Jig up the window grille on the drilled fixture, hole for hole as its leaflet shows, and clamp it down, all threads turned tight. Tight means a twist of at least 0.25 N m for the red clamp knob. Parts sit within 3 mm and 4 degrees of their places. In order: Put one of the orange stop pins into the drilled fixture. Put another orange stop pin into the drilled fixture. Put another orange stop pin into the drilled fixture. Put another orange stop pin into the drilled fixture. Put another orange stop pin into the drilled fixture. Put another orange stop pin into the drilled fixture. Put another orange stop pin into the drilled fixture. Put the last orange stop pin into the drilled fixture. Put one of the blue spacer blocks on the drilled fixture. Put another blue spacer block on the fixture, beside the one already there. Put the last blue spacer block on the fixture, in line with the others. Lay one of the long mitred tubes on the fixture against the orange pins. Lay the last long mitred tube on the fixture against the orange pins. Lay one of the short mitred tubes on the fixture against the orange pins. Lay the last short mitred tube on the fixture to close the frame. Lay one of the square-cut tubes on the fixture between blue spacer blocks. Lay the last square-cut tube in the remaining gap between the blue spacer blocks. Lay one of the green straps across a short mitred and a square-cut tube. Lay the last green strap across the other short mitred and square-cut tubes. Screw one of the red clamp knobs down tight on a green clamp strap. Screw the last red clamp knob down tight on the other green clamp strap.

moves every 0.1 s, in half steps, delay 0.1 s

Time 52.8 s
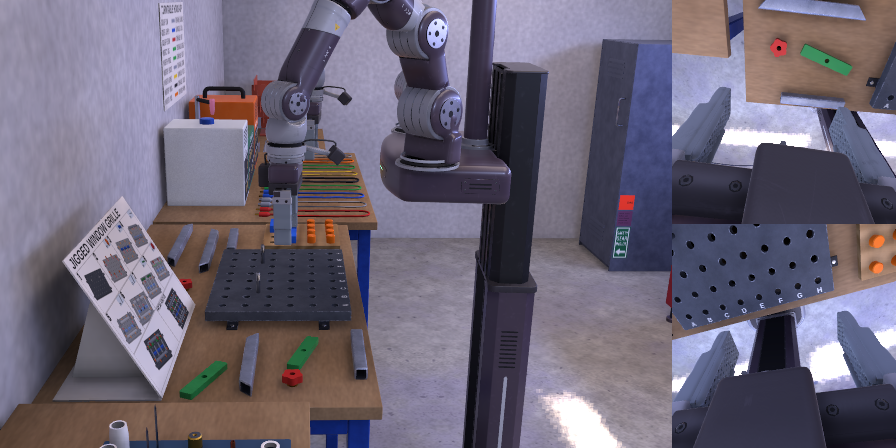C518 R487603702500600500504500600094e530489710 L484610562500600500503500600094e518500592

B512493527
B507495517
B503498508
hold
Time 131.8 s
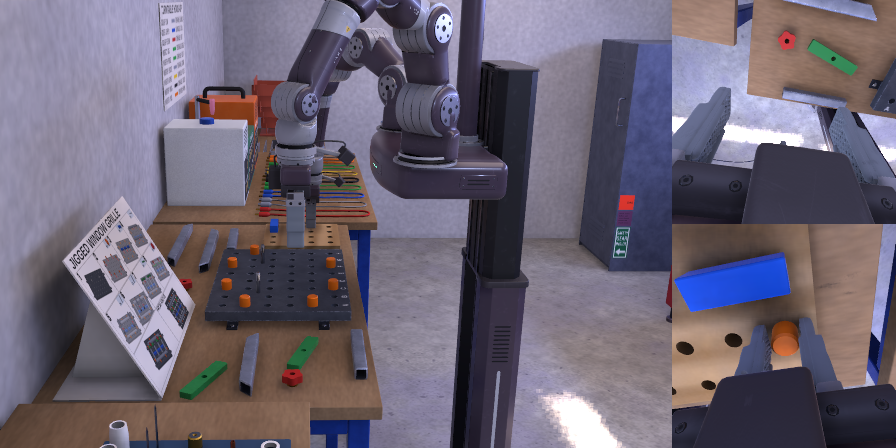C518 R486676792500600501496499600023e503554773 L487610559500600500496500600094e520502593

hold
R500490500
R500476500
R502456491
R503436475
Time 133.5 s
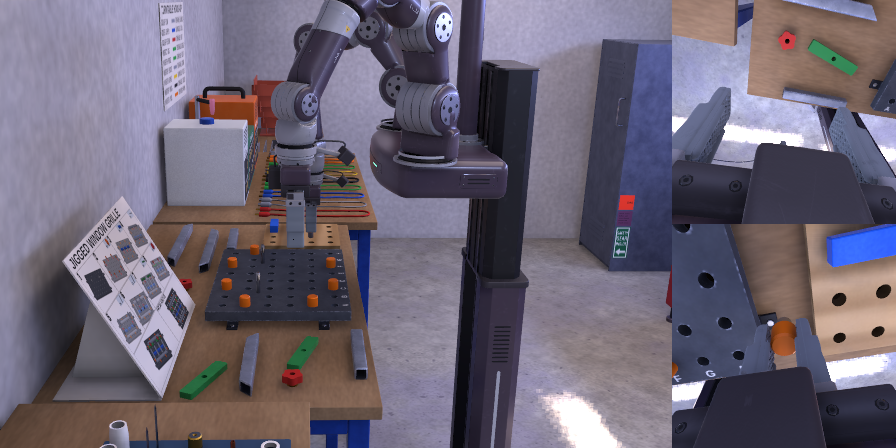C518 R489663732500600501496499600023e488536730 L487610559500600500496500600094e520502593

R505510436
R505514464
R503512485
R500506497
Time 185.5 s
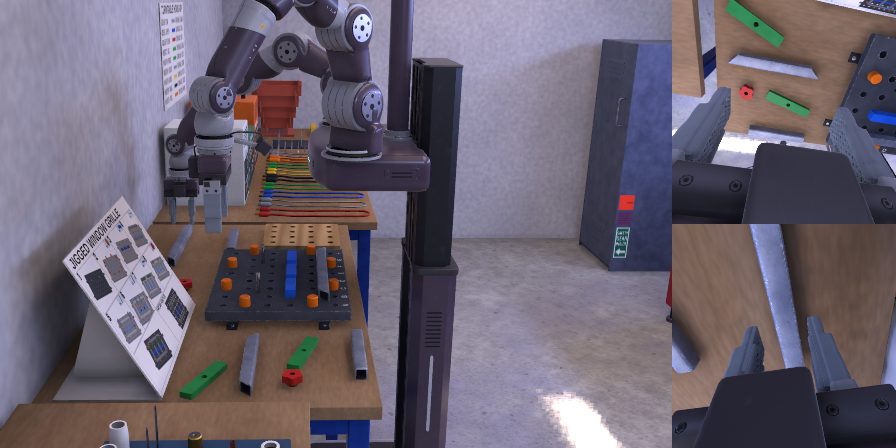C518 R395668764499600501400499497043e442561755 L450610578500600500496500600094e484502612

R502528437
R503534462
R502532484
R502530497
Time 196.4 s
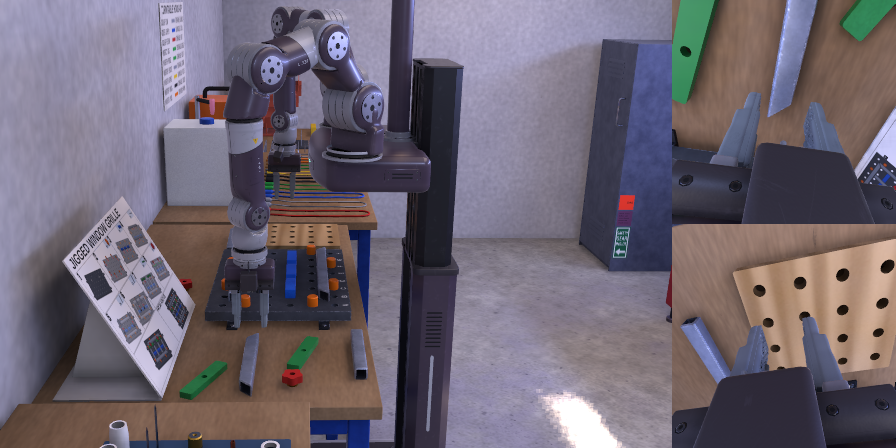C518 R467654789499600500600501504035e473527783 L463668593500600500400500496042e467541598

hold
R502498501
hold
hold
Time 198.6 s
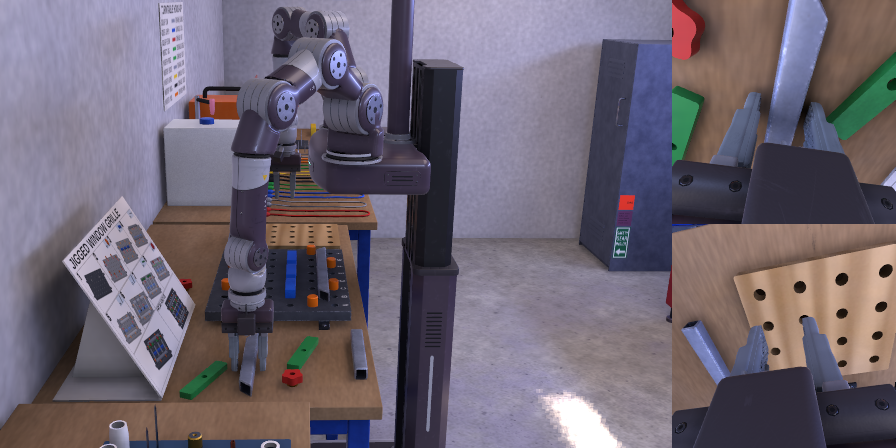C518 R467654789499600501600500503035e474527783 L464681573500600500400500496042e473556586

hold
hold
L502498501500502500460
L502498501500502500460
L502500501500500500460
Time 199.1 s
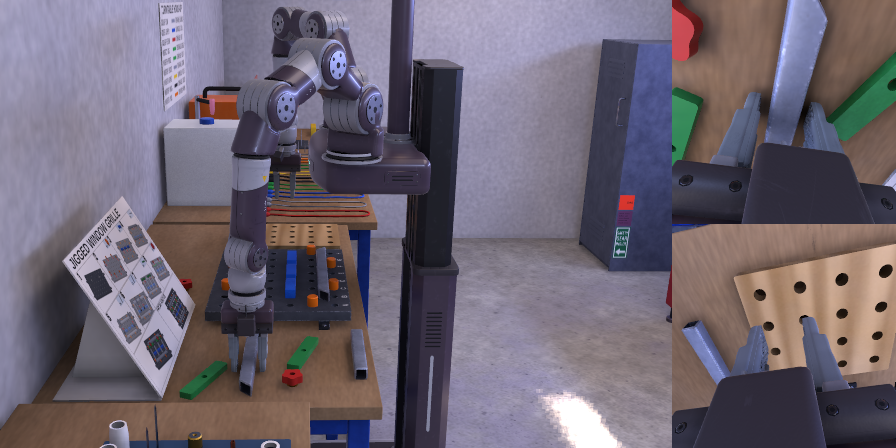C518 R467654789500600501600500503035e474527783 L464682573500600500400500496028e473556586

L502500501500500500490
L502500501500500500490
L502500501500500500490
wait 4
L502482501
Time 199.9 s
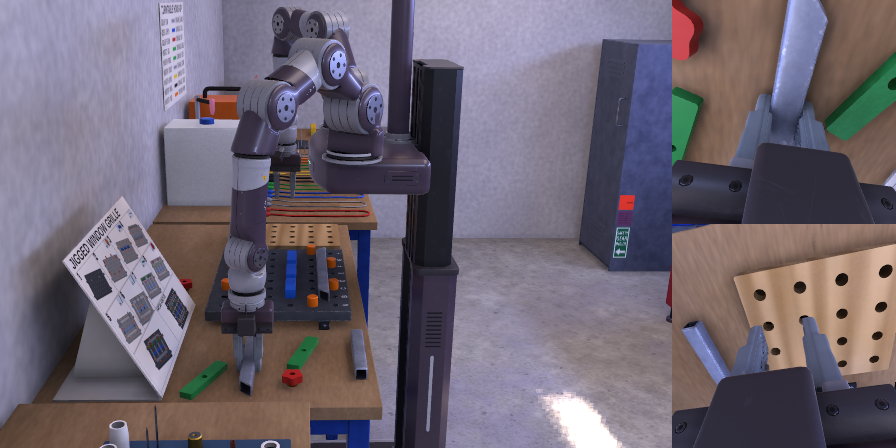C518 R467654789499600501600500503035e474527783 L464682573500600500400500496025e473556586

L502462507500506500500
L505440531499522502500
L509428562500540500500
L513436587500558500500e498436556
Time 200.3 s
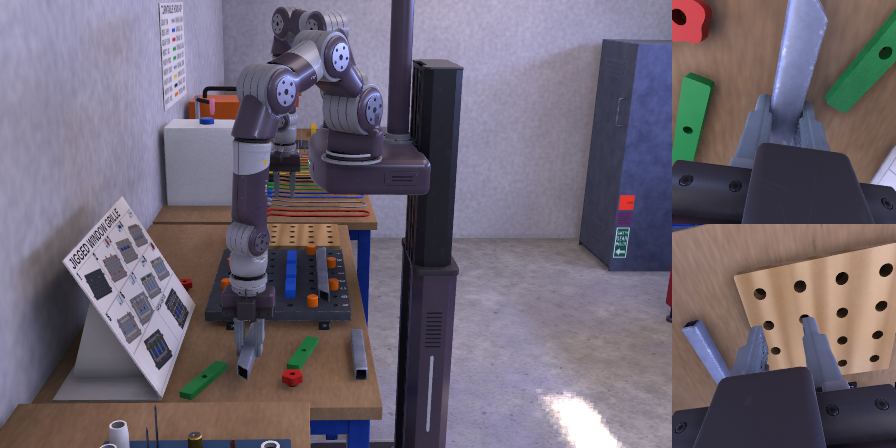C518 R467654789500600501600500503035e474527783 L465671579500600499401500512025e473545591

L515458601501568498500e497456565
L518474610501572498500
L516484609501574498500
L519494609501574498500
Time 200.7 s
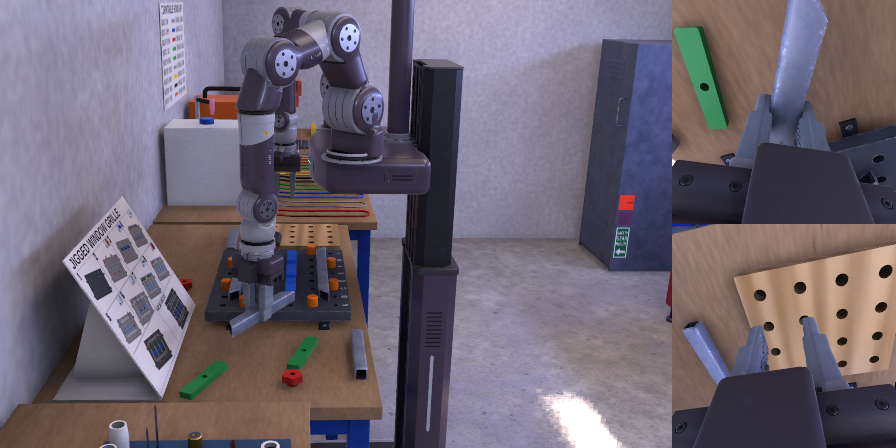C518 R467654790500600501600500503035e474527783 L467665599499600499416500554025e473539603

L521498610501576498500
L519498609501574498500
L516496606502572501500
L516498596503568500500
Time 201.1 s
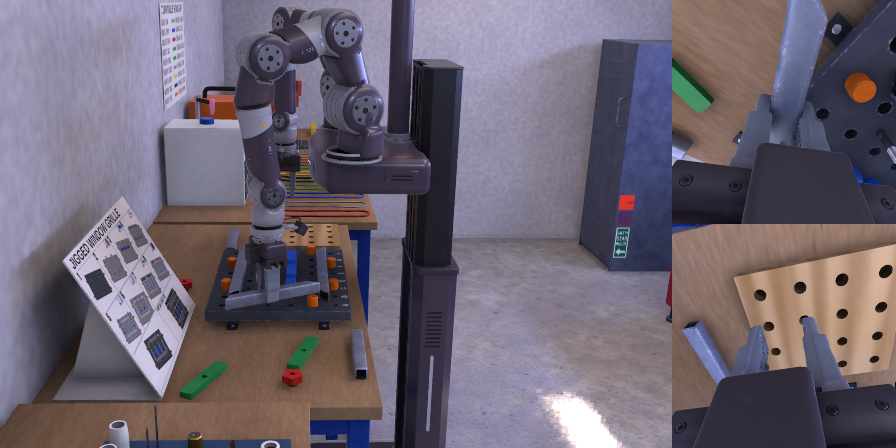C518 R467654790500600501600500503035e474527782 L470665622500600499457501590025e468538620

L515498581503556500500
L510498557503540500500
L507498535503526500500
L502498514503512500500
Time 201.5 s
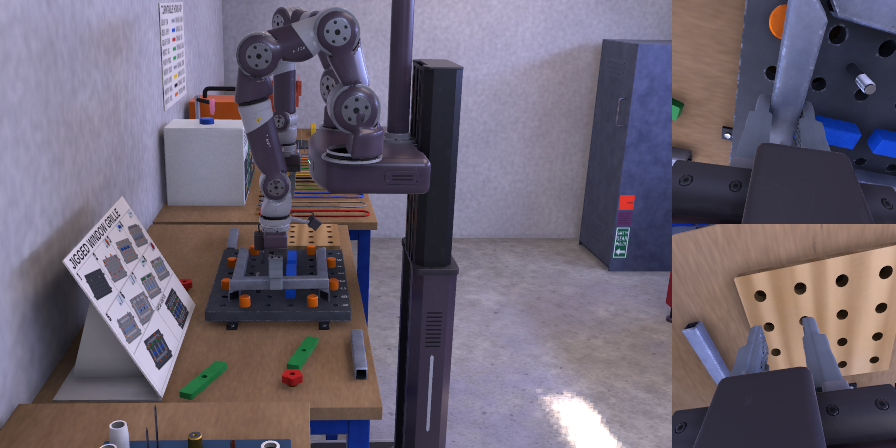C518 R467654790500600501600500503035e474527782 L472665638500600499495501600025e465538639

hold
hold
hold
hold
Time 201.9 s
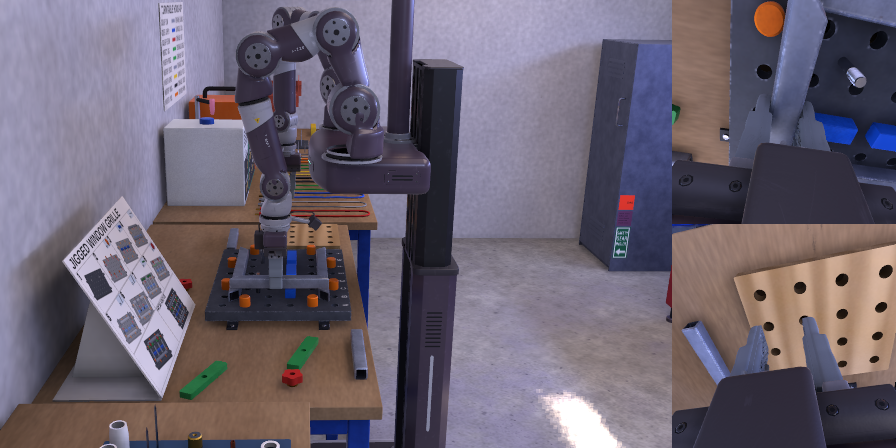C518 R467654790500600501600500503035e474527783 L472665639500600500496500600025e465538639

hold
L503498500
L501502498
L501506498
L501508498
L503508500
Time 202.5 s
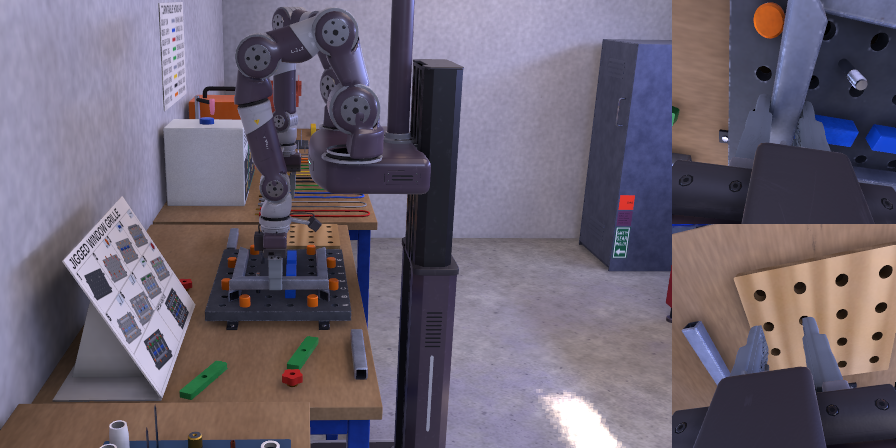C518 R467654790499600501600500503035e474527783 L472666639500600500496500600025e464539639

L500506500
L500506500
L503508500
L503508500
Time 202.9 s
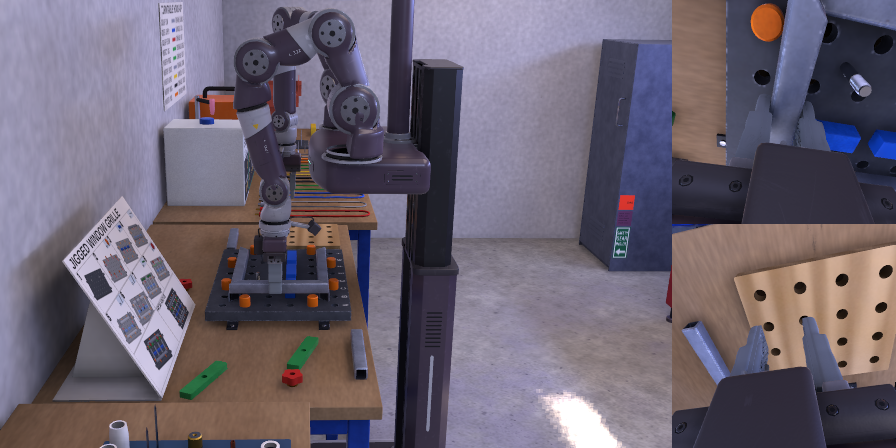C518 R467654790499600501600500503035e474527783 L472668639500600500496500600025e463541639

L501506498
L501506498
L501506498
L501508498
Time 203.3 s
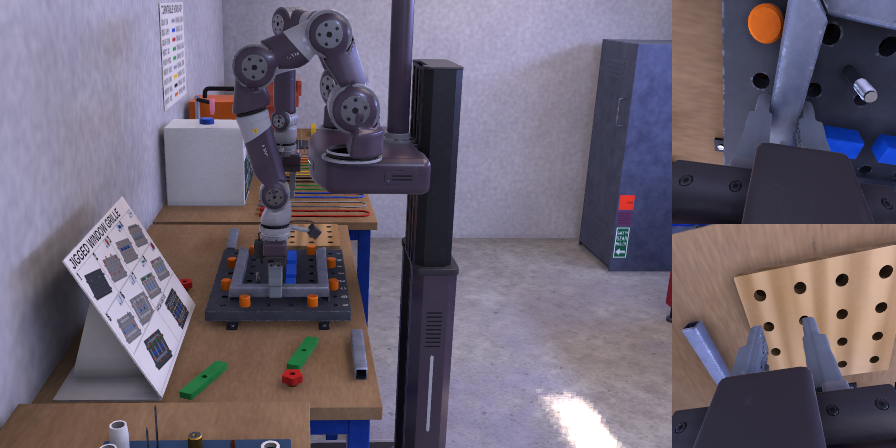C518 R467654790499600501600500503035e474527783 L472671639500600500496500600025e462544639

L504508498
L503506500
L501506498
L501504498
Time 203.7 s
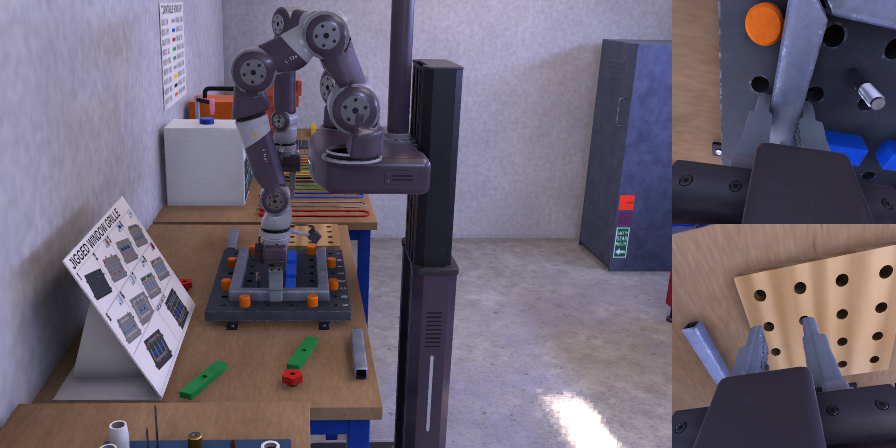C518 R467654790499600501600500503035e474527783 L472673639500600500496500600025e462546639

hold
hold
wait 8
L501500498500500500510
hold
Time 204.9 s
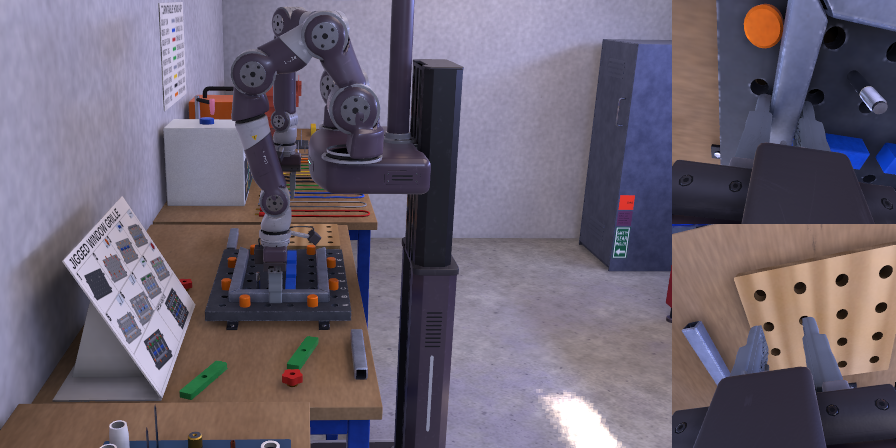C518 R467654790499600501600500503035e474527783 L472673639500600500496500600025e462547639

hold
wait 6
Re498500503
Re485498521
Re477496531
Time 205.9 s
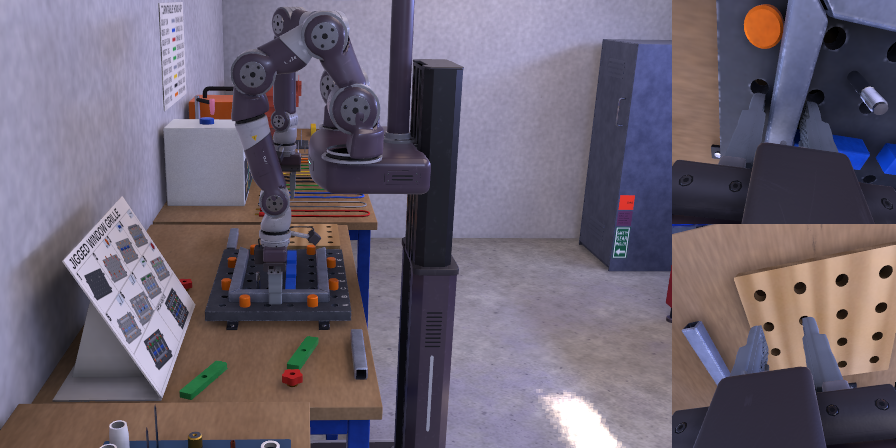C518 R467654790499600501600501504035e474527783 L472673639500600500496500600035e462547639

Re491498516
Re490498517
Re489498519
Re489498519
Re487498521
R496498492500494500508 L503490500
R487498481500484500500 L503476500
R472498464500466500500 L496454492
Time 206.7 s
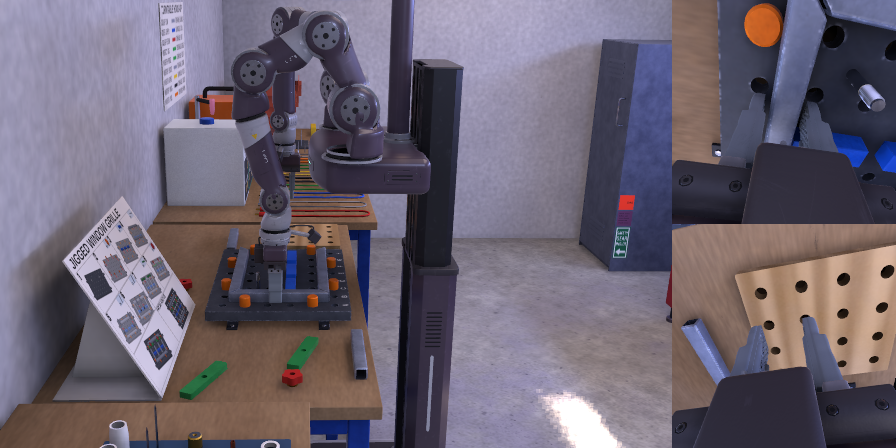C518 R465654788500600501600500509043e472527781 L472671639500600500496500600035e462545639

R455498447502446501500 L485432477
R443498433500432503500 L473428455
R437496426499426502500 L462442430
R436498425499424502500 L459462410
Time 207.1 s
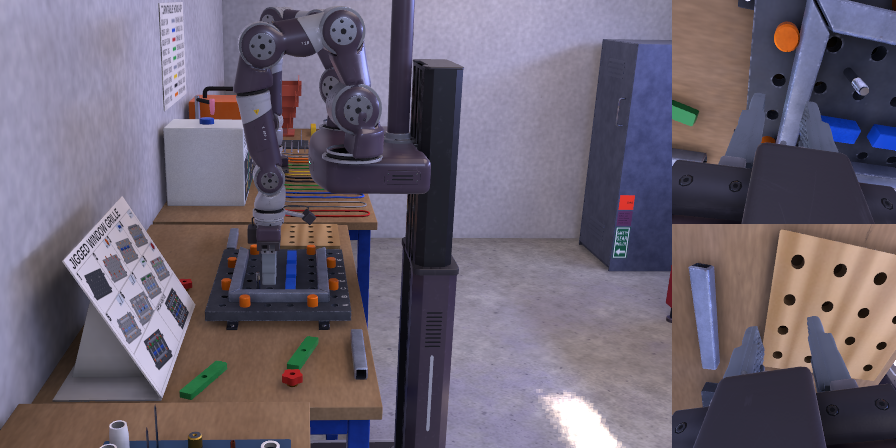C518 R456654777499600501589500546043e466527773 L468658633500600500496500600035e466533634

R436500425499424502500 L463476398
R436500425499424502500 L480488396
R437500426499424502500 L501494394e528502429
R439500428499424502500 L521498394
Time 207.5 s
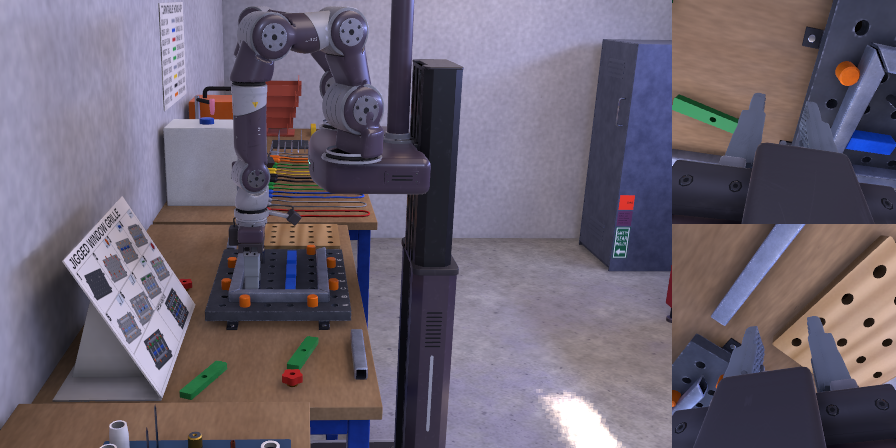C518 R440654759499600501544500590043e450527757 L462654608500600500496500600035e471528614

R437498426499424502500 L537496396
R445500437500434500500 L543498415
R458500452500450500500 L536498442
R469500465497462500500 L528498466
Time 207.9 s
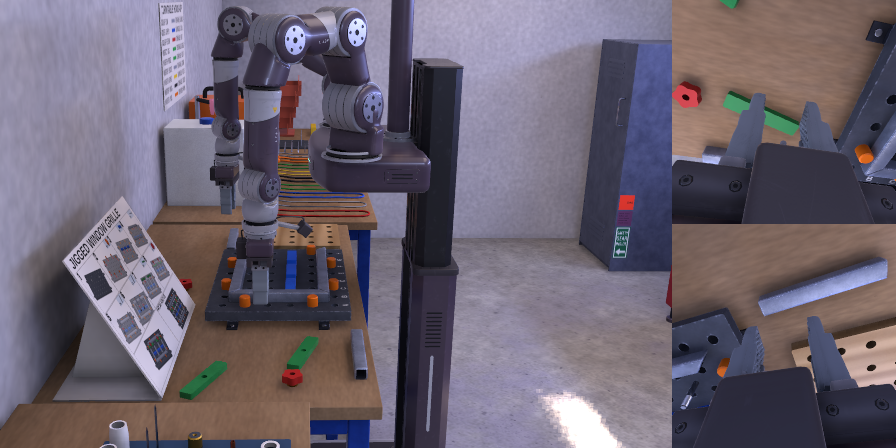C518 R428653745499600501498499600043e440527745 L470654591500600501496499600035e479528602

R471500471497466500500e493506475 L525496473e534506501
R467500468497464500500e500508473 L525498473
R456494448496446499500 L524498478
R438490429497428500500 L520496483
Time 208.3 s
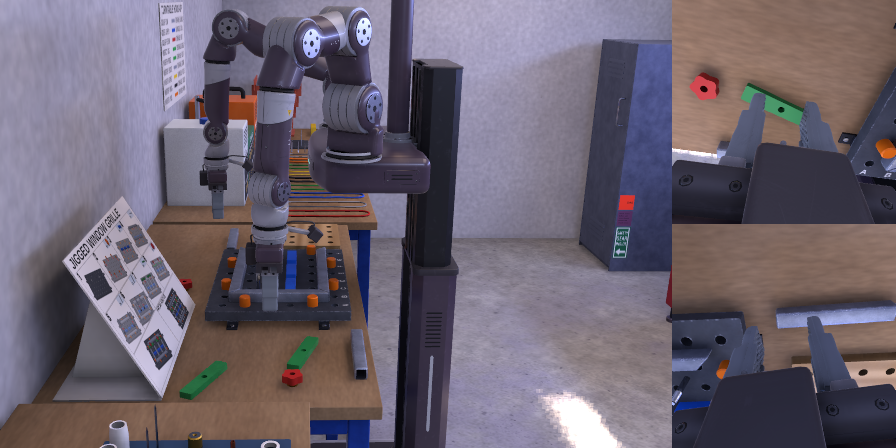C518 R423654740499600501477499597043e438529741 L474654586500600500496500600035e484529601

R433498426500424500500 L511500488500500500500
R436500428500424500500
R435498430499424502500
R435498433499426502500
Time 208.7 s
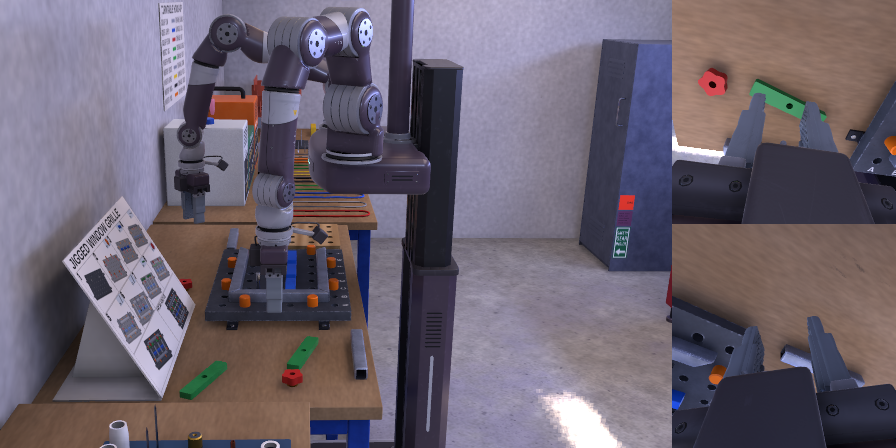C518 R409653723499600500428499569043e437532729 L476654584500600500496500600035e486529600

R437502431500426500500 L505498504
R437506431500426500500
R437516431499426502500
R437528434499428502500
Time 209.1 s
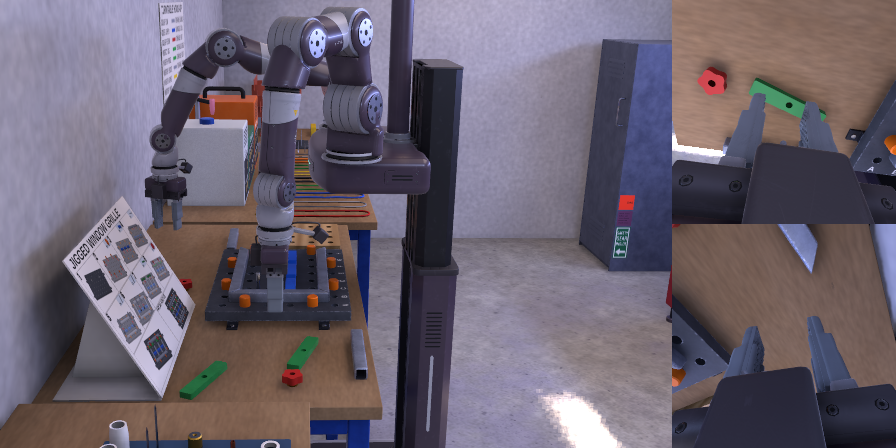C518 R393655705500600500401500514043e435543717 L476654584500600500496500600035e486529600

R449546448499440502500
R463556463499456502500
R480548483499476502500
R494534495
